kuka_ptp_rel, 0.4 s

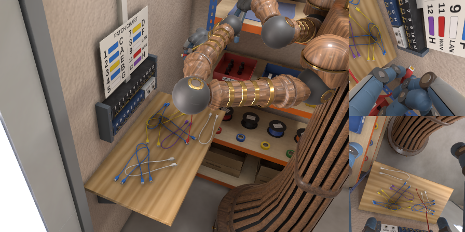R joints -73 103 58 137 -131 -112 -138, 356 -165 592, -19 15 -97, 43 90 5, 195, tips 0 -110 179, 109 0 179, 0 109 179, -109 0 179. L joints 43 95 -78 141 61 -82 -57, 594 30 527, 63 -27 -73, 75 46 47, 0, tips 0 -19 150, 14 -2 182, 0 23 111, -14 -1 182. Torso joints 492. Base. Camera 266 1226 1254, 22 -72 -66, -94 -34 5

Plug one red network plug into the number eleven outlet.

R: PTP_REL {A1 -0.13, A2 -0.06, A3 -0.09, A4 -0.02, A5 -0.01, A6 -0.10, A7 0.12}
L: PTP_REL {A1 -7.71, A2 -0.41, A3 -7.31, A4 -2.74, A5 -6.03, A6 -2.04, A7 1.09}
